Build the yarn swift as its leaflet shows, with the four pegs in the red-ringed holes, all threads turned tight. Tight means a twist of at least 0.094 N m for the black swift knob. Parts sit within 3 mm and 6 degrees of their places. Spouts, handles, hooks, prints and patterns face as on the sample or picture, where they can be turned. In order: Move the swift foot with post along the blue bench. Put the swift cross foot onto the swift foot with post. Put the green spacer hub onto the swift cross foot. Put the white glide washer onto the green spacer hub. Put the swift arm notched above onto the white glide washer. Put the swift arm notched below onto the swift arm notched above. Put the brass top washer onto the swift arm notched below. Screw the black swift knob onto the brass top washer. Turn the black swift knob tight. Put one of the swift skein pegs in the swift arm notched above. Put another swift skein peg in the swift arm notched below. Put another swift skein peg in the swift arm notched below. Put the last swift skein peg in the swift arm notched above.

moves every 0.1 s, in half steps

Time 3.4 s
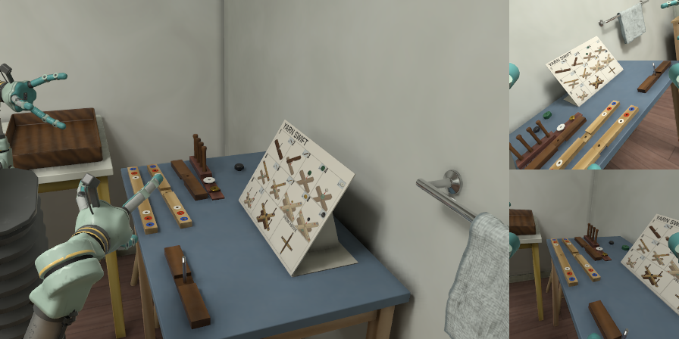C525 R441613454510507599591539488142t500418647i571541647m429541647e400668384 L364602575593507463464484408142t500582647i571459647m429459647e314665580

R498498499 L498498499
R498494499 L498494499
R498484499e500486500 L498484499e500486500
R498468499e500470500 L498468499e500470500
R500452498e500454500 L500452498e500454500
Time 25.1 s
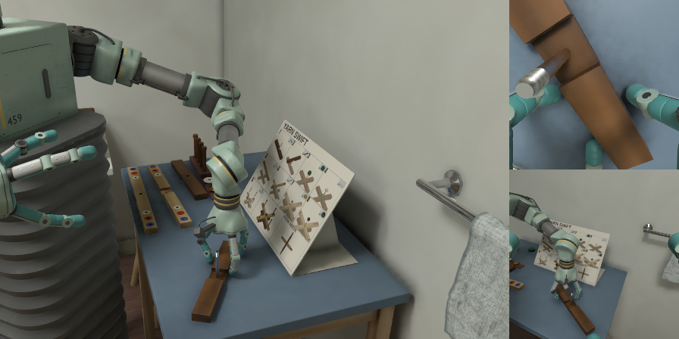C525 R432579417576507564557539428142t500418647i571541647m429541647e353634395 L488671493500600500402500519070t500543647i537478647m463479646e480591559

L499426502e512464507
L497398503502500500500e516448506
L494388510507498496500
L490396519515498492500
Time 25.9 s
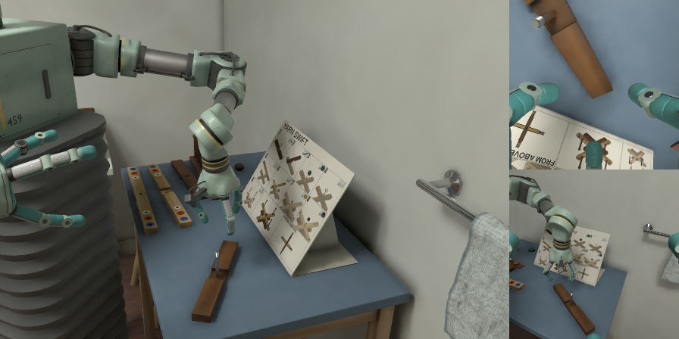C525 R432579417576507564557539428142t500418647i571541647m429541647e353634395 L485648501510598520401507515073t500544647i539478647m461478646e485574558

L476486570543490481500
L473488575541488483500
L473490581542486485500
L471490588541484490500
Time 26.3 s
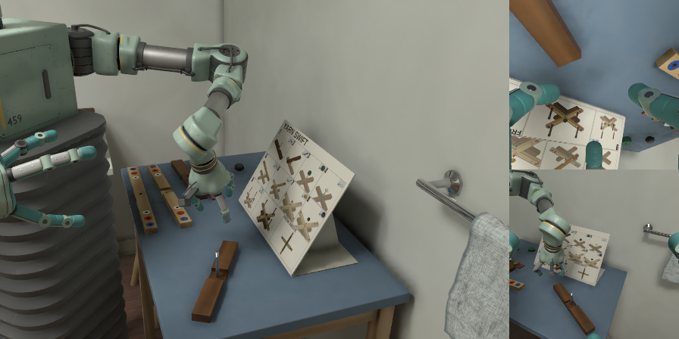C525 R432579417576507564557539428142t500418647i571541647m429541647e353634395 L481646514517589543401513511073t500544647i539478647m461478646e486568553

L469492597539484492500e501490498
L467494605536482497500e500498515
L465496614530480503500
L464496620523478509500
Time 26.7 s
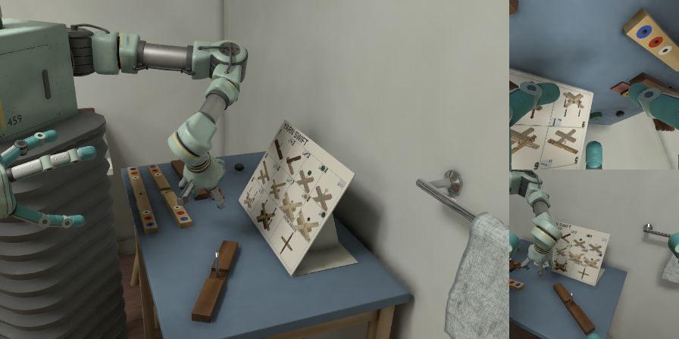C525 R432579417576507564557539428142t500418647i571541647m429541647e353634395 L476645531512579561401513503073t500544647i539478647m461478646e486567555

L463496625514476513500
L464498627506476517500
L464500627502474518500
L464502627499474519500
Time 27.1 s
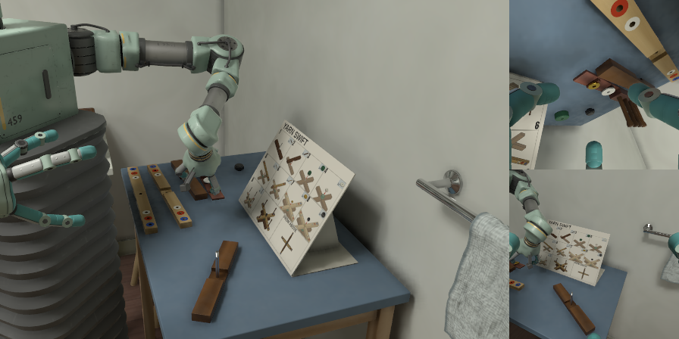C525 R432579417576507564557539428142t500418647i571541647m429541647e353634395 L469645552496576564401504490073t500544647i539478647m461478646e483566572

L463502625493474520500e442500647
L463504625486476518500
L464504620479476514500
L463506616473478509500
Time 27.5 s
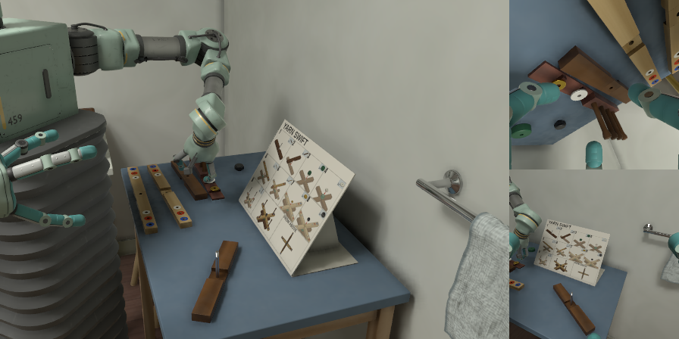C525 R432579417576507564557539428142t500418647i571541647m429541647e353634395 L463646572480580556403493476073t500544647i539478647m461478646e471566598

L466506610468480502500
L467506605464482497500
L469508599462484489500
L470508592461484485500
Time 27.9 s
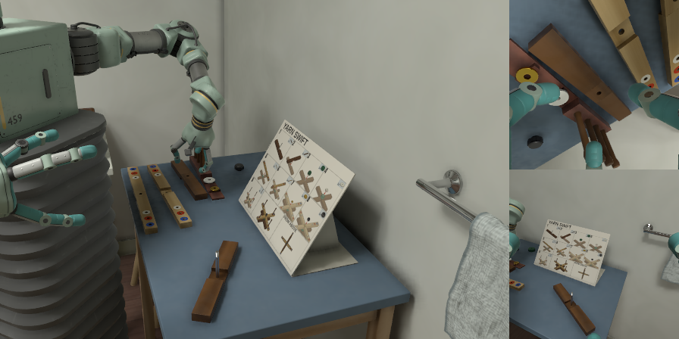C525 R432579417576507564557539428142t500418647i571541647m429541647e353634395 L458648589477590536406489468073t500544647i539478647m461478646e448564622

L472510585462486481500
L473512581464488478500
L474514577465490474500
L475518572466490471500e328514539
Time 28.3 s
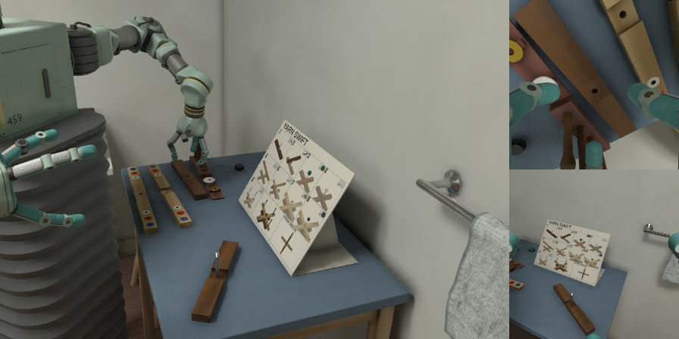C525 R432579417576507564557539428142t500418647i571541647m429541647e353634395 L454651601487598514407493463073t500544647i539478647m461478646e419563636

L478526561470492472500e348520526
L481534548475492475500e383526511
L487538530483496484500e431516505
L494534516491498490500e475508500
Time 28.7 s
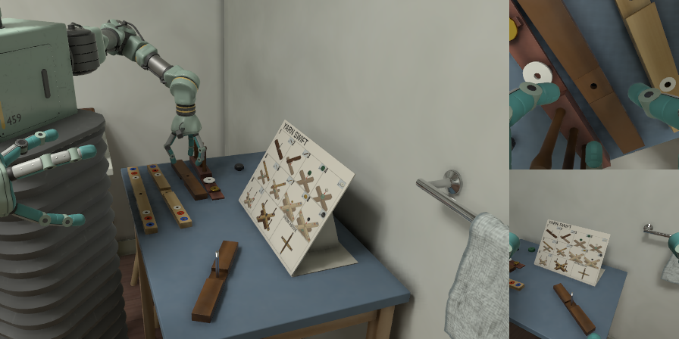C525 R432579417576507564557539428142t500418647i571541647m429541647e353634395 L452656609499600501408499460073t500544647i539478647m461478646e398567639

L497522505e498498500
Le504500499
hold
hold
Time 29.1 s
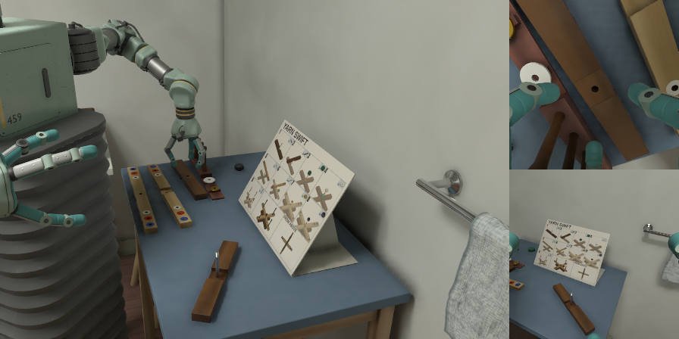C525 R432579417576507564557539428142t500418647i571541647m429541647e353634395 L452659609500600500408500460073t500544647i539478647m461478646e397567639

hold
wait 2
L498498499
L499498496
hold
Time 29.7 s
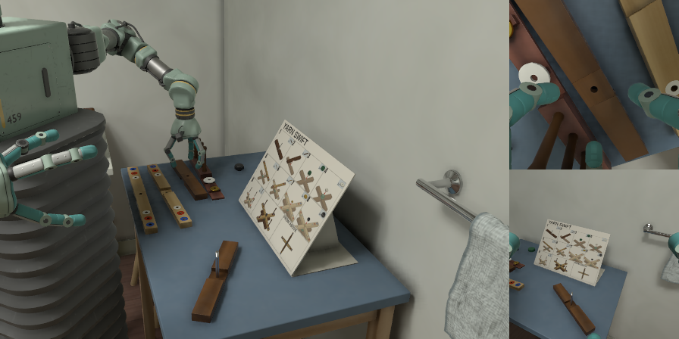C525 R432579417576507564557539428142t500418647i571541647m429541647e353634396 L452659609500600500408500460073t500544647i539478647m461478646e397567639

hold
hold
hold
L500506498
L502518500e522498498
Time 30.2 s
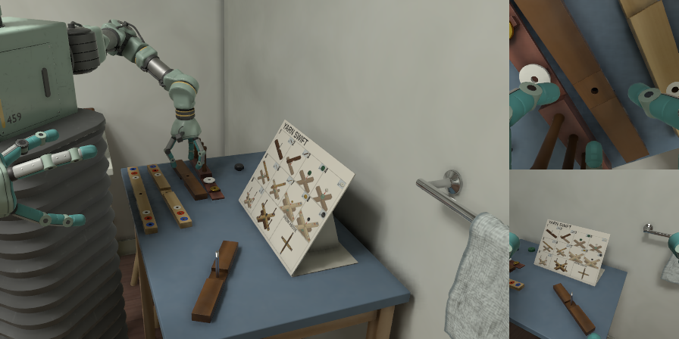C525 R432579417576507564557539428142t500418647i571541647m429541647e353634396 L452660609500600500408500460073t500544647i539478647m461478646e398567639

L506534499e541492498
L506546499e553488497
L504544499e552490495
L502536500e542492496
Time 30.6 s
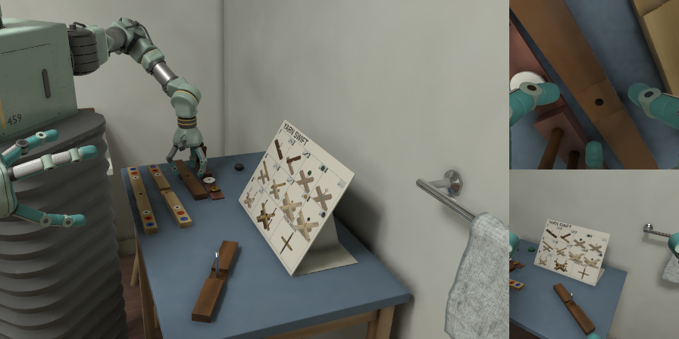C525 R432579417576507564557539428142t500418647i571541647m429541647e353634395 L453667609500600500408500460073t500544647i539478647m461478646e405566639

L500526500e532494496
L496520499e526498496
L493514498e518496498
L491510496e518492498
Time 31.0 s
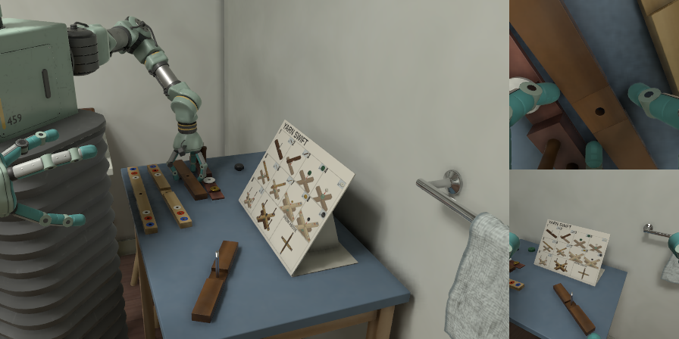C525 R432579417576507564557539428142t500418647i571541647m429541647e353634395 L453670609500600500408500460073t500544647i539478647m461478646e409565638

Le510492499
hold
hold
L498498499
hold
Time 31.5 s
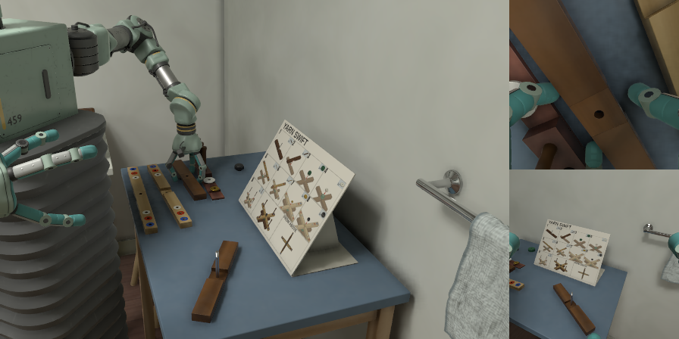C525 R432579417576507564557539428142t500418647i571541647m429541647e354634395 L452671608500600500408500460073t500544647i539478647m461477646e410564638

Lt500491500i493504500m507504500
Lt500488500i490506500m510506500
Lt500488500i489506500m510506500
Lt500494500i495503500m504503500
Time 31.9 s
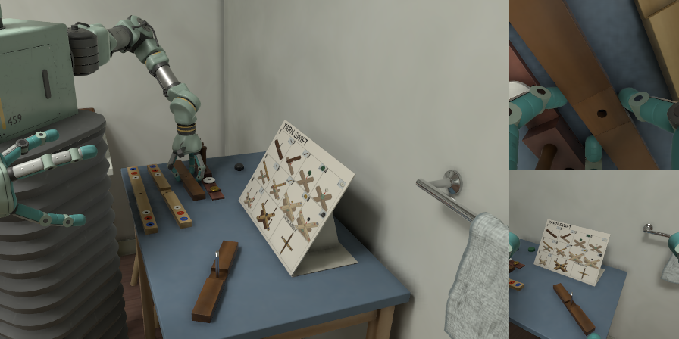C525 R432579417576507564557539428142t500418647i571541647m429541647e354634395 L452671608500600500408500460055t500534647i531482647m469481647e411564638

Lt500500499i501500500m504503500
Lm505503500
Lt500496499i498502499m501501499
Lt500490498i490506497m507505497
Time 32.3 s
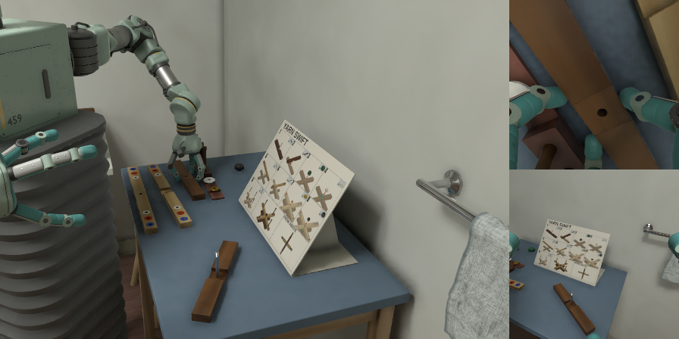C525 R432579417576507564557539428142t500418647i571541647m429541647e354634395 L452671608500600500408500460054t500535647i531482647m470482647e411564638

Lt500485496i484509495m513508495
Lt500484495i483511494m517511494
Lt500484495
Li488512495m510510496
Li490512495m508510496
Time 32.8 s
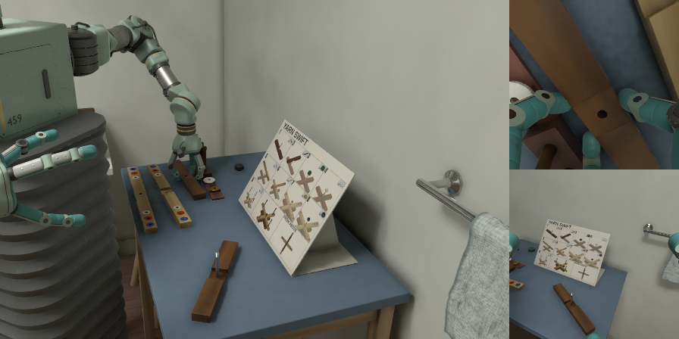C525 R432579417576507564557539428142t500418647i571541647m429541647e354634395 L452671608500600500408500460046t500533647i525483646m476483645e411564638

hold
hold
L498480500
L497460497i491513495m507511496e488478503
L501428481500496500500
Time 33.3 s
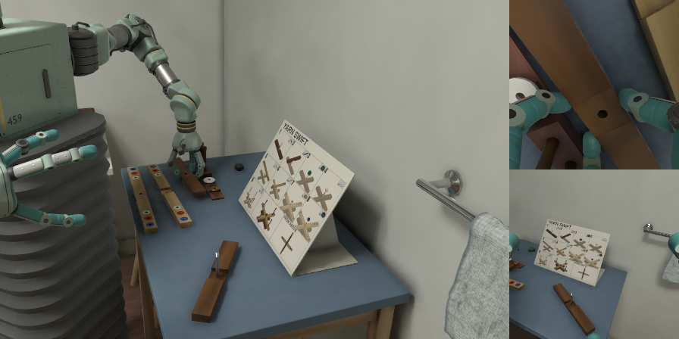C525 R432579417576507564557539428142t500418647i571541647m429541647e353634395 L452668608500600500408500460046t500533647i525483646m476483645e409563638

L506406459500492500500
L515402428500484500500
L521412404500478500500i492513495m506512496
L527428386500474500500e567514487
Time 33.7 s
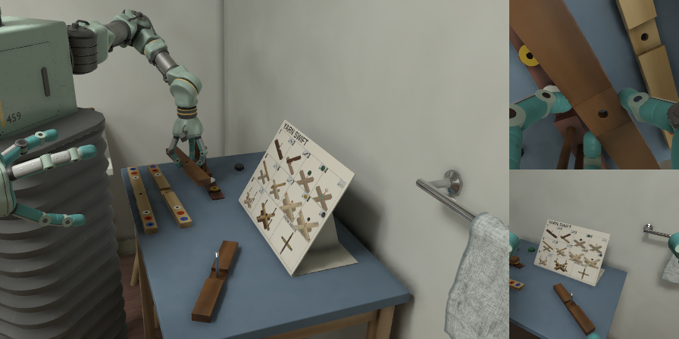C525 R432579417576507564557539428142t500418647i571541647m429541647e353634396 L455653596500600500412500452046t500534647i525484645m476484645e409559638

L531442377500472500500e592520479
L532452372500472500500t500483494i493513496m506511497
L531458368498470500500
L531464368498470500500
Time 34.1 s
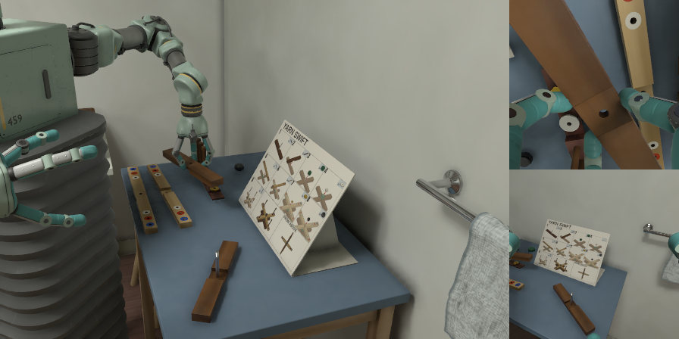C525 R432579417576507564557539428142t500418647i571541647m429541647e354634395 L461646575500600500421500438046t500534647i525484645m476484645e426562634

L530468367498470500500
L530472367500470500500i494513496m505511497
L530476367500470500500e640504403
L530480367500468500500e634500392
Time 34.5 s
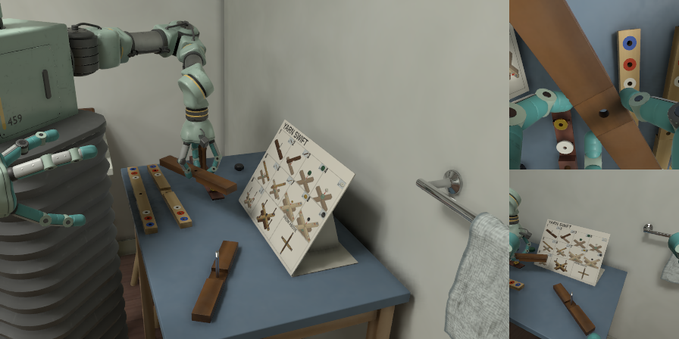C525 R432579417576507564557539428142t500418647i571541647m429541647e354634395 L467642554500600500433500426046t500535647i525485645m476485645e449564621

L532482366498468500500e622500385
L530484367498468500500e611502375
L530486365498468500500t500482494i495513497m504511497
L530490365500470500500
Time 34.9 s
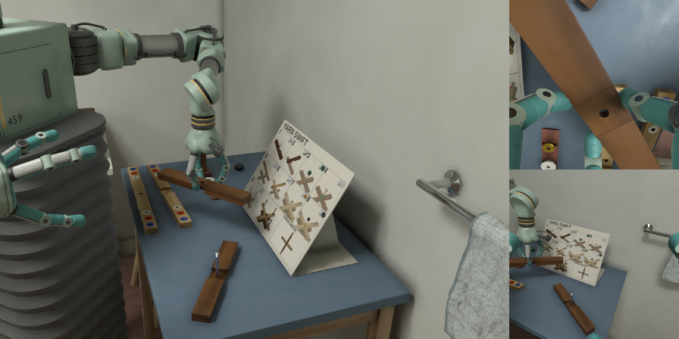C525 R432579417576507564557539428142t500418647i571541647m429541647e353634395 L473640531500600500448500415046t500535647i526485646m476485645e468564602

L532492364500470500500e578508367
L532496366500470500500e567504364
L532500366498468499500
L530504367498468499500
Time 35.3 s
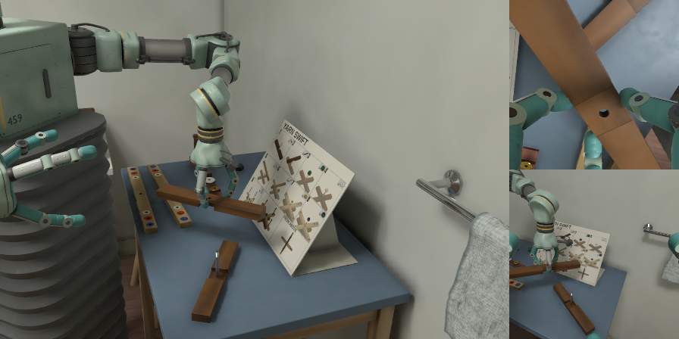C525 R432579417576507564557539428142t500418647i571541647m429541647e353634395 L479640509500600500463500407046t500535647i526485646m476485645e480565580

L531508368498470499500
L527516380498472500500
L526526397500476500500
L515532430
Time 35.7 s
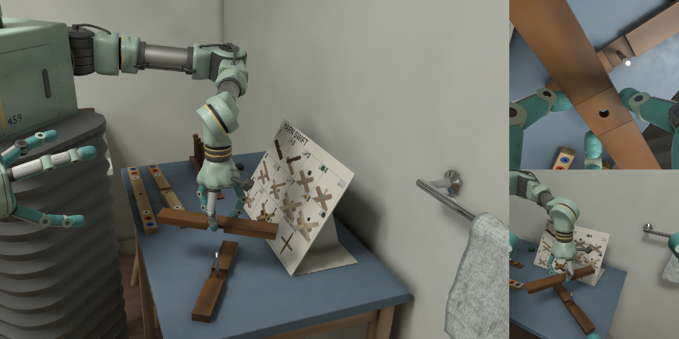C525 R432579417576507564557539428142t500418647i571541647m429541647e353634395 L484643490499600501478500402046t500535647i526485646m476485645e485569560

L507532463500492498500
L501522487
hold
hold
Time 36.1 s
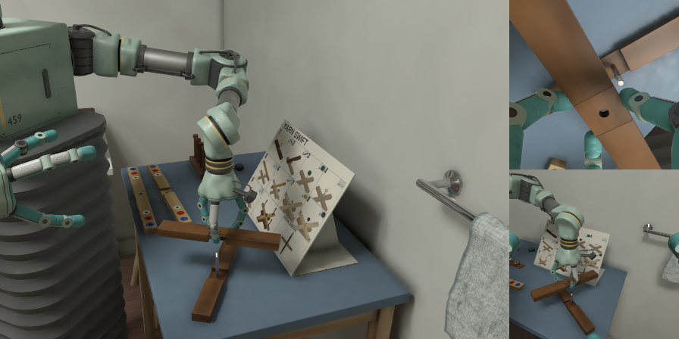C525 R432579417576507564557539428142t500418647i571541647m429541647e353634395 L484647486500600500481500402046t500535647i526485646m476485645e485572555

hold
hold
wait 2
L499496504
hold
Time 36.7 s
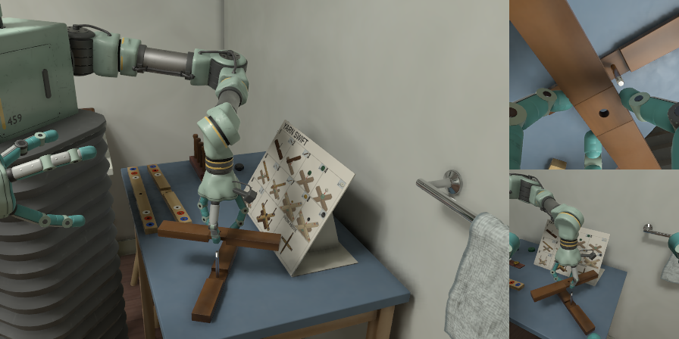C525 R432579417576507564557539428142t500418647i571541647m429541647e353634395 L484647487500600500480500402046t500535647i526485646m476485645e485572555

L499496504
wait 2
L499504494498498500500
L496512484496498501500
L493522471494498500500
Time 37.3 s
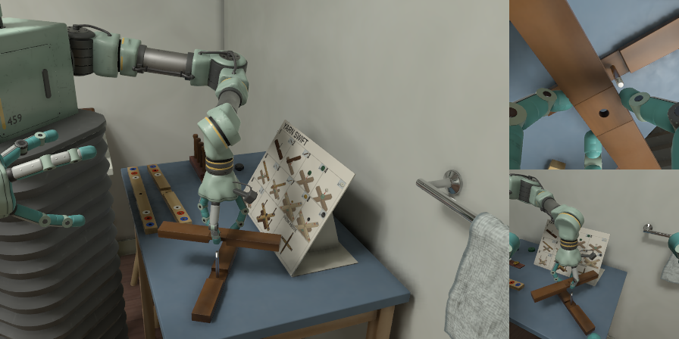C525 R432579417576507564557539428142t500418647i571541647m429541647e353634395 L484648486500600500481500402046t500535647i526485646m476485645e485573555

L491524463
L493524471496500499500
L496522483
L497520495t500481493m503511497
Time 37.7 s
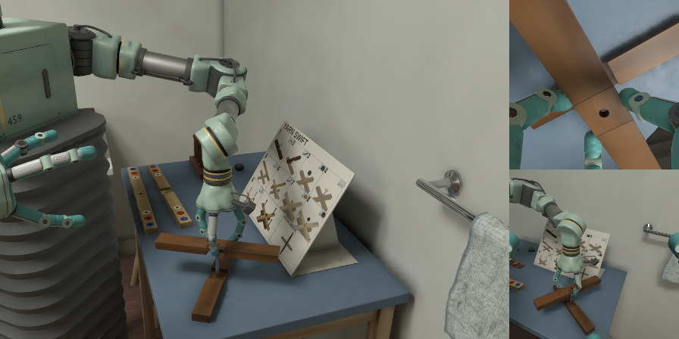C525 R432579417576507564557539428142t500418647i571541647m429541647e353634395 L484653481500600497481497402046t500535647i526485646m476485645e485577551

L498516500
L500510502
hold
hold
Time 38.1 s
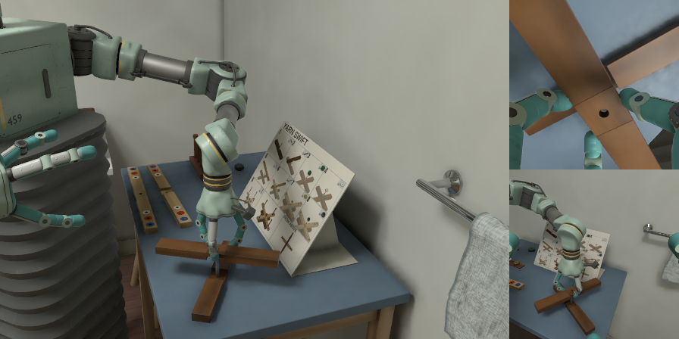C525 R432579417576507564557539428142t500418647i571541647m429541647e353634395 L484655480500600497481497402046t500535647i526485646m476485645e484578550

hold
hold
L499512502
L499526502
L499542502
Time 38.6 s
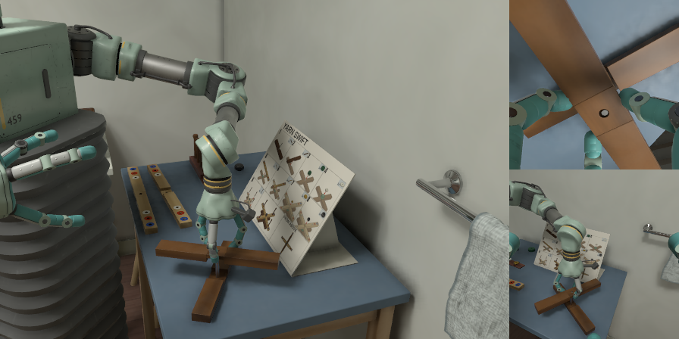C525 R432579417576507564557539428142t500418647i571541647m429541647e353634395 L484657480500600497481497402046t500535647i526485646m476485645e484580550

L498546500
L498542500
L498534500
L498526500
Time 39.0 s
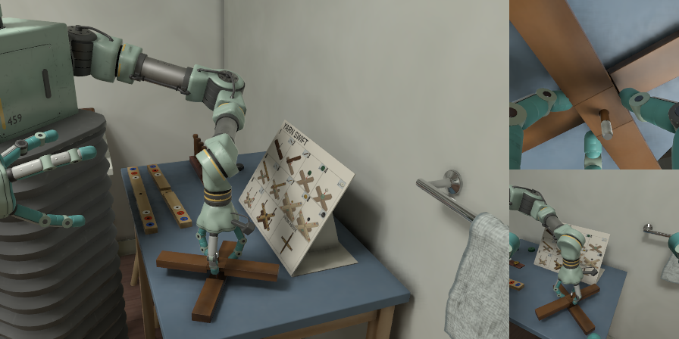C525 R432579417576507564557539428142t500418647i571541647m429541647e353634395 L484665480500600497481497402046t500535647i526485646m476485645e483584549

L499520502
L499512502
hold
hold
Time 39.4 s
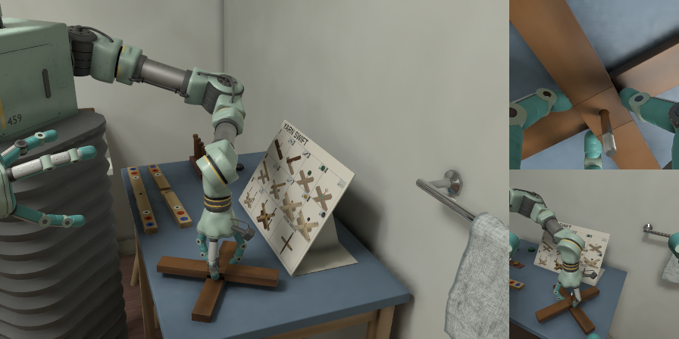C525 R432579417576507564557539428142t500418647i571541647m429541647e353634395 L484668480500600497481497402046t500535647i526485646m476485645e483586549

hold
Lt500486495i496509497m502508498
Lt500495499i499503500m501503500
Lt500501500i501500500m499500500
Lt500502500i502499500m498499500
Lt500503500i503499500m497499500
